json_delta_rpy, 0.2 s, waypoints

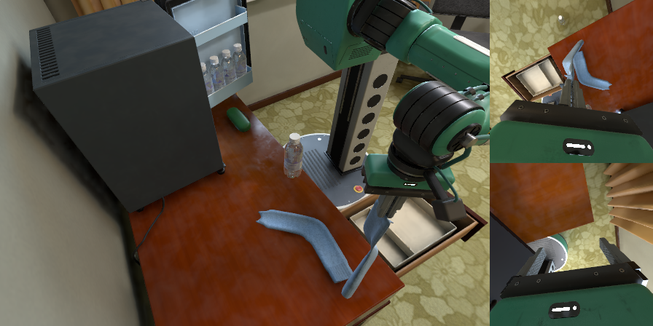R 471 -430 990, 0 0 -100, 0 -100 0, 110. L 369 682 1055, 1 1 -100, 89 -46 0, 3. Base. Camera 655 862 1498, -15 -65 -75, -94 32 -9

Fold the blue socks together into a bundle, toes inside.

{"right": {"position": {"x": -0.2, "y": 0.1, "z": -0.8}, "rotation": {"roll": 0.1, "pitch": -0.1, "yaw": 0.0}}, "left": {"position": {"x": -9.9, "y": -29.7, "z": -19.0}, "rotation": {"roll": 0.0, "pitch": 0.1, "yaw": -5.1}}}
